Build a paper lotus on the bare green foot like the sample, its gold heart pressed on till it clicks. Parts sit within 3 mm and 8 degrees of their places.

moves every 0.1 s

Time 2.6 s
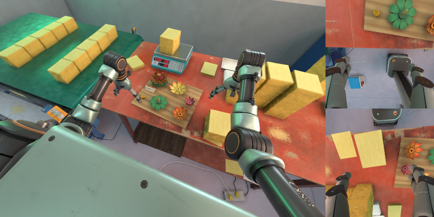C556 R585638352500600500408500539126t500425646i512574647m488574647e565599277 L453647364500600500592500461126t500575645i512426647m488426647e419616297

R501499498 L500499498
B502500495
B509502484
B518503468
B526504453
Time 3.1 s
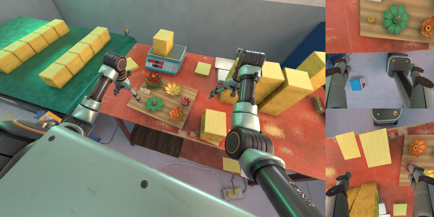C556 R586638353500600500408500539126t500425646i512574647m488574647e565599279 L454647365501600500592500461126t500575645i512426647m488426647e418616296

R503502503 B532504441
B536505435
L502498499 B537504431
B536504433
B532504439
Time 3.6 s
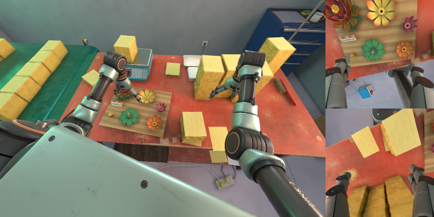C557 R585639351500600499408500539126t500425646i512574647m488574647e563599275 L453647363500600500592500461126t500575645i512426647m488426647e417616292

B528504447
B521503460
B513502475
hold
hold
